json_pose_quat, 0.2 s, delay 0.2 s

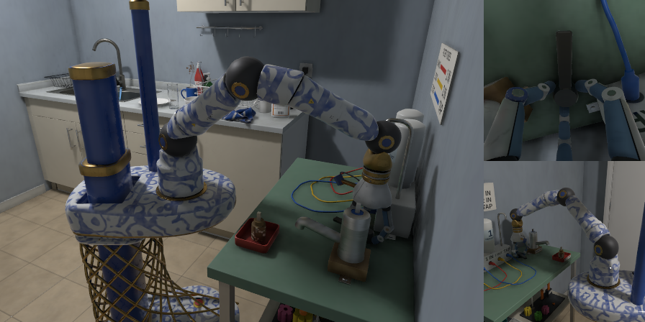R 560 -239 19, 0 0 -100, 97 23 0, 37, tips 0 -25 147, 24 14 147, -23 14 147. Base. Camera 259 -934 501, -1 92 -39, 100 1 1
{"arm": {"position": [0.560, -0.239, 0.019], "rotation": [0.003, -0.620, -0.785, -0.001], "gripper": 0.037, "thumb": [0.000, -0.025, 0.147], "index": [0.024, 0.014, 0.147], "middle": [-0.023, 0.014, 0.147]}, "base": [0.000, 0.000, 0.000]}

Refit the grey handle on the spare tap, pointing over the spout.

{"arm": {"position": [0.560, -0.239, 0.020], "rotation": [0.003, -0.623, -0.782, -0.001], "gripper": 0.017, "thumb": [0.000, 0.006, 0.129], "index": [-0.012, -0.007, 0.121], "middle": [0.015, -0.008, 0.120]}}
